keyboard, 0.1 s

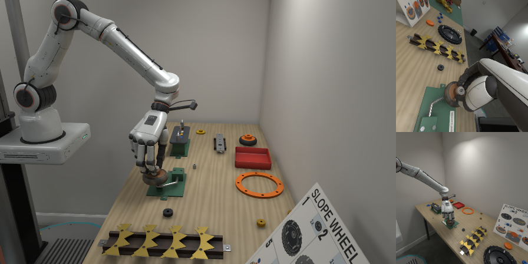R -143 484 904, 0 100 0, -42 0 -91, 27, tips 21 43 176, 34 92 178, 8 91 177, -14 57 89, -30 57 79. Base. Camera 1403, 0 36 93, 100 -1 0

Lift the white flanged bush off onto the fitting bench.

> x15 thumb 0 1 0 ring 0 0 -1 little 0 1 -2
